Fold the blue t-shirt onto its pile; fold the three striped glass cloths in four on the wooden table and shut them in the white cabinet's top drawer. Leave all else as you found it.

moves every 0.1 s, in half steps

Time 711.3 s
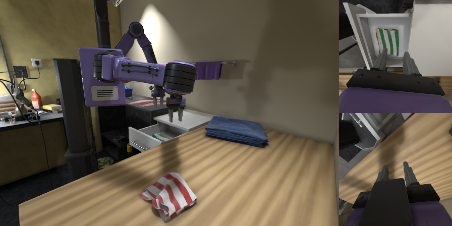C516 R509569452500600501594500533043e504506371 L480569538501600500583500556044e441439528

R506500481498504499500e480506464 L500502506
hold
hold
hold
R497502501
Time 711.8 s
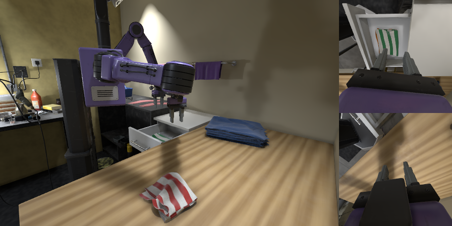C516 R510569449500600500595500531043e502506368 L480569538500600500583500555044e441440528

hold
hold
Le504504508
Le498504531
Le494506551
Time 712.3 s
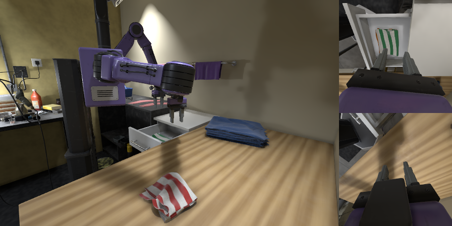C516 R510569449500600500595500531043e502506368 L480569538500600500584500555044e440440531

Le493508553
Le492512556
Le491516560
Le489522566
L497502503e487530573
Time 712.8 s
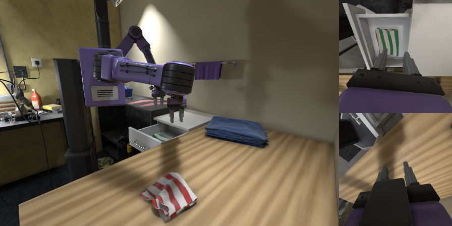C516 R510569449500600500595500531043e502506368 L480569538500600500584500555044e436442547

L497502503500500500500e486538582
Le483550589
Le480562592
Le480576594
Le478588592
